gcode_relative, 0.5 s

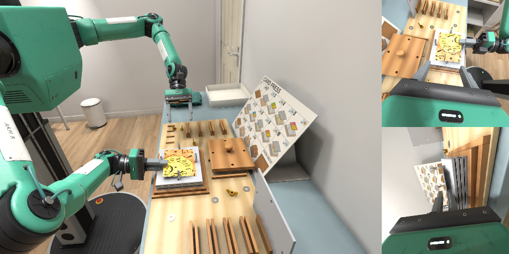R 470 -173 876, 99 2 -15, -15 0 -99, 13. L 538 -13 978, 0 -69 -72, -100 0 0, 75. Base. Camera 575 -731 1360, 0 86 -51, 100 -5 -7

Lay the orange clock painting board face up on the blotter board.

T1 G91 G1 X-20.2 Y0.3 Z3.5 A0.0 B0.0 C0.0 S12.7
